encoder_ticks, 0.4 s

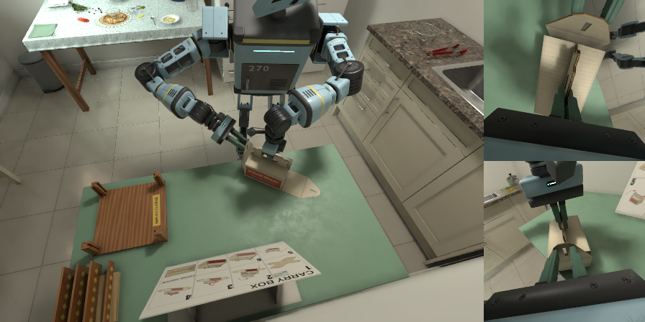R joints 79 61 -69 118 -86 29 -24, 493 -126 136, 37 82 -44, 91 -41 0, 22. L joints 121 2 -105 67 -77 81 -52, 547 -19 116, 0 1 -100, -90 43 1, 3. Torso joints 443. Base. Camera 1087 -153 873, -57 2 -82, 1 100 2
2952,2741,1265,3394,1065,2373,1778,22,3422,2073,855,2813,1177,2966,1451,3,443,0,0,2048

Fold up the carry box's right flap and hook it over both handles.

2940,2683,1262,3363,1031,2334,1790,22,3414,2072,851,2813,1173,2960,1456,1,443,0,0,2048
